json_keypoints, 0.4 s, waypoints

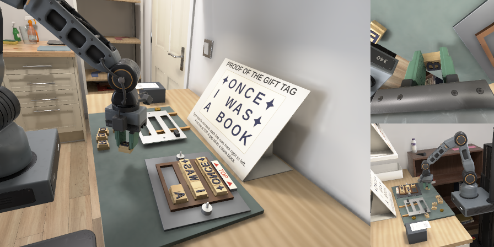R 387 -106 84, 0 1 -100, 81 -59 0, 27. Base. Camera 303 -653 421, 38 81 -45, 92 -39 8
{"arm": {"points": [387.2, -107.2, 203.9, 368.1, -92.5, 84.0, 406.0, -120.3, 83.8]}, "base": [0.0, 0.0, 0.000]}

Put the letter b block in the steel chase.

{"arm": {"points": [454.1, -210.4, 210.3, 435.9, -206.2, 90.3, 473.0, -214.5, 90.4]}, "base": [0.6, 0.0, -0.001]}
